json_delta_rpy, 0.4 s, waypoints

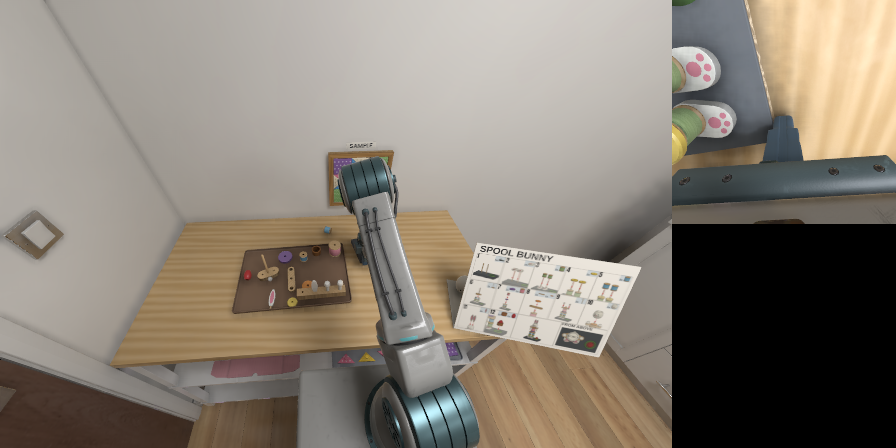R 577 -10 783, -1 -1 -100, -99 -12 1, 0. Base. Camera 5 145 1562, 71 -5 -70, -7 -100 0

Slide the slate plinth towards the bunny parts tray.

{"arm": {"position": {"x": 18.9, "y": 6.4, "z": 0.2}, "rotation": {"roll": 0.0, "pitch": -0.2, "yaw": 0.0}}, "base": {"forward": 0.1, "left": 0.0, "turn_left": 0.0}}
